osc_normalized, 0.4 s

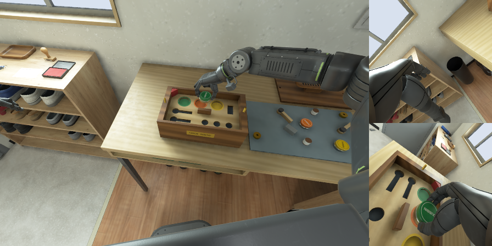R 574 -163 1029, -1 0 -100, 55 83 -1, 41, tips 13 14 104, 20 67 105, 5 68 105, -8 35 47, -18 35 43. L 500 480 1091, 0 0 -100, -97 26 0, 81, tips 13 10 103, 18 -89 104, 3 -90 105, -11 -90 102, -24 -88 86. Base. Head -9 54. Camera 126 -10 1496, 57 -9 -81, -15 -99 0

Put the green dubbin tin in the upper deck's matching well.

[0.177, 0.325, -0.203, 0.000, 0.005, 0.101, 0.35, 0.000, 0.000, 0.000, 0.000, 0.000, 0.000, 0.000, 0.000, 0.000, 0.000, 0.000, 0.000, 0.000, 0.000, 0.000, 0.001, 0.004, -0.002, 0.000, 0.000, 0.000, -1.00, 0.000, 0.000, 0.000, 0.000, 0.000, 0.000, 0.000, 0.000, 0.000, 0.000, 0.000, 0.000, 0.000, 0.000, 0.000, 0.000, 0.000, 0.000, 0.000, 0.000]
